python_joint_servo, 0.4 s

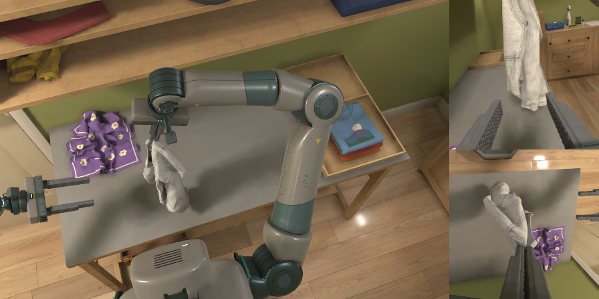R joints 138 27 -87 103 -54 88 93, 469 -36 1310, 24 21 -95, 18 95 25, 3. L joints 89 77 -86 120 153 -51 -70, 476 206 1092, 2 -94 -33, -100 -2 0, 68. Torso joints 653. Base. Camera -104 -49 2191, 47 -15 -87, -31 -95 -1
right.servo_j([2.401, 0.479, -1.525, 1.794, -0.950, 1.543, 1.625])
right.gripper.move(0.003)
left.servo_j([1.547, 1.348, -1.504, 2.086, 2.671, -0.882, -1.218])
left.gripper.move(0.068)
torso.move(0.653)
base.move(0.000, 0.000, 0.000)

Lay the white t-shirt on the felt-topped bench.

right.servo_j([2.434, 0.477, -1.567, 1.790, -0.927, 1.520, 1.856])
right.gripper.move(0.006)
left.servo_j([1.634, 1.325, -1.572, 2.192, 2.597, -0.684, -1.072])
left.gripper.move(0.065)
torso.move(0.652)
